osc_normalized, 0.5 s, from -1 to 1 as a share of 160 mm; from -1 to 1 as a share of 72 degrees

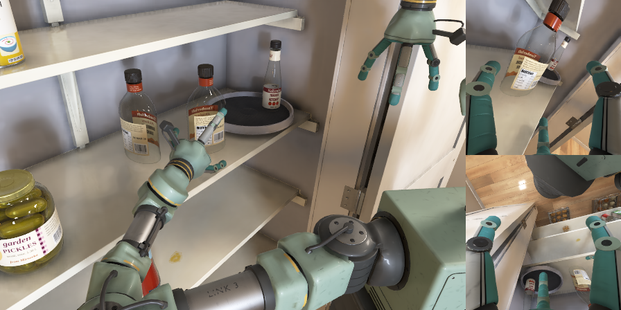R 314 32 261, 0 0 -100, 0 100 0, 142, tips 0 -82 147, 71 41 147, -71 41 147. L 421 423 96, 92 -39 1, -20 -46 87, 142, tips 0 82 146, 71 -41 146, -71 -41 146. Camera -354 451 509, 85 -10 -51, -11 -99 2

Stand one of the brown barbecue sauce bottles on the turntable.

[-0.003, 0.000, 0.001, 0.000, 0.000, 0.000, -1.00, 0.000, 0.000, 0.000, 0.000, 0.000, 0.000, 0.000, 0.000, 0.000, 0.004, 0.010, 0.003, -0.001, 0.002, 0.007, -1.00, 0.000, 0.000, 0.000, 0.000, 0.000, 0.000, 0.000, 0.000, 0.000]
